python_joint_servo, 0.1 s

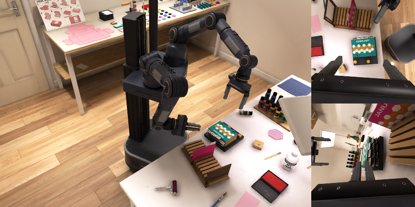R joints 39 66 -25 118 108 95 55, 401 -300 853, 88 43 -17, 2 -40 -92, 10. L joints -35 67 -7 54 9 64 81, 536 -174 997, -7 -33 -94, -80 59 -14, 110. Torso joints 573. Base. Camera 623 -1262 1826, -35 69 -64, 89 45 0
right.servo_j([0.673, 1.158, -0.437, 2.065, 1.888, 1.649, 0.955])
right.gripper.move(0.010)
left.servo_j([-0.616, 1.167, -0.119, 0.936, 0.156, 1.113, 1.418])
left.gripper.move(0.110)
torso.move(0.573)
base.move(0.000, 0.000, 0.000)

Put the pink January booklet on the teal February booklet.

right.servo_j([0.642, 1.082, -0.544, 1.962, 1.749, 1.605, 0.923])
